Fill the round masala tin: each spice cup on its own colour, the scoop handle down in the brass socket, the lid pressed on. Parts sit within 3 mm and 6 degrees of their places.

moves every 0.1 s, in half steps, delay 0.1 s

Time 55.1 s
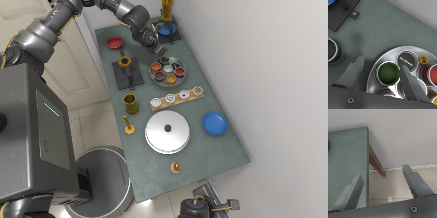C563 R550677256558577528544500410070e502624177 L501690431544583533560500420063e421611437

L450498593500534498506
L453504590502534498500
L459510576502536498500
L471516554500532498500
L480518533500524498500
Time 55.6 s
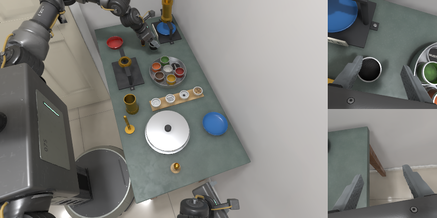C563 R550677256558577528544500410070e502624177 L490691451553583520535500406069e395617446

L492514515500514498500
hold
L500500500
hold
hold
L500510500
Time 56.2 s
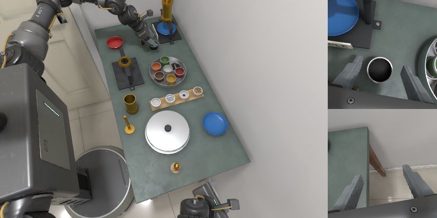C563 R550677256558577528543500410070e502624177 L487693456556582513524500403069e389619447

L500522500500500502497
L498530500
L498528500e508504499
L498518500
L500506500
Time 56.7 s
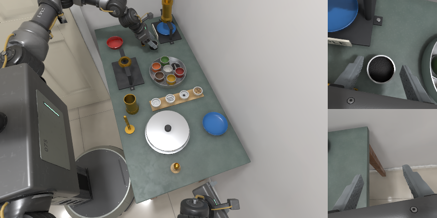C563 R550677256558577528543500410070e502624177 L487698456555583513524500403066e390621447

hold
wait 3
L500500500500500500477
hold
hold
hold
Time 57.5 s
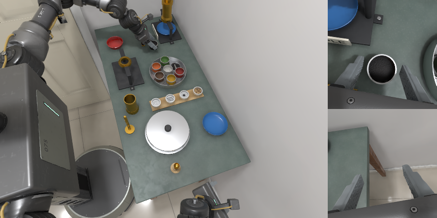C563 R550677256558577528543500410070e502624177 L487699456555583513524500403058e391621447

hold
hold
L500490500500498500493
L500472500500494500500
L507446493500486498504
L517424482500476500500
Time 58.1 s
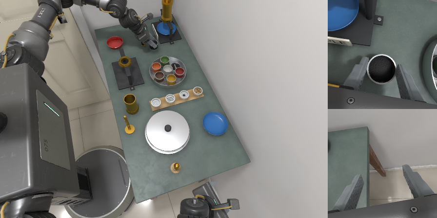C563 R550677256558577528543500410070e502624177 L487697456555583514525500403049e391620447

L532418467502470500500
L549432447502466500500
L561460433500466500500e602452468
L571480422500468500500e618460458
L571492422500472500500e624470449
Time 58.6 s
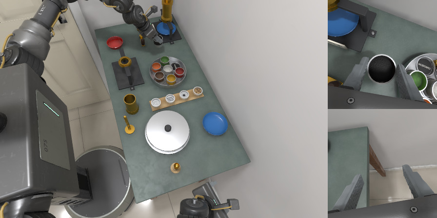C563 R550677256558577528543500410070e502624177 L496682447550582527547500412049e403611444

L570500418500478500500e621482443
L570504420500480500500
L567506422500478500500
L557512436500476500500
L540516454500480500500
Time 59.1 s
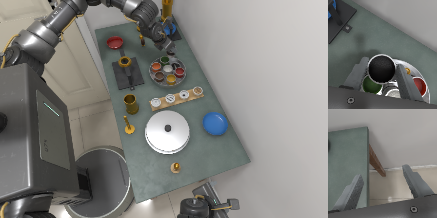C563 R550677256558577528543500410070e502624177 L511681430545582535562500422049e431606430

L522516475500486500500
L508508491
L500502498
hold
hold
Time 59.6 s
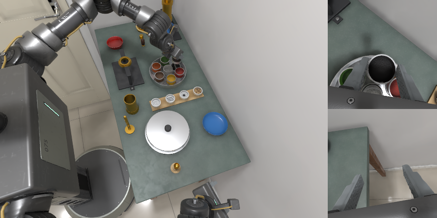C563 R550677256558577528543500410070e502624177 L518684422540582541571500430049e442607422

L500520500
L500540502500498500500
L497556504
L500552502
L498544500
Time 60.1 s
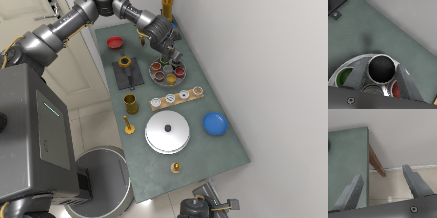C563 R550677256558577528543500410070e502624177 L518690422539582541572500431049e443611422

L500532498
L500520500
L500512500500500500510
L500506500500500500506
hold
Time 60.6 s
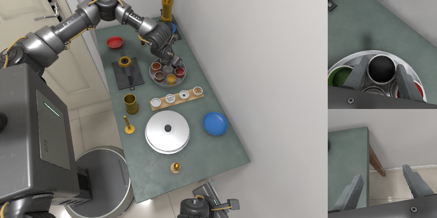C563 R550677256558577528543500410070e502624177 L518698422539582541572500431049e444616422

hold
hold
hold
L500480500500502500500
L499462494500506500500e491470503
L499454467500520498500
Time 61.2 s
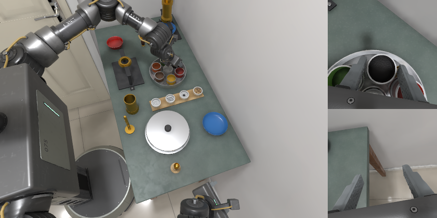C563 R550677256558577528543500410070e502624177 L518698422539582541572500430055e444616422

L498462435500532498500
L500476401501536496500
L501486381500534498497
L499496368500534498500
L499496366498536498500e532488465
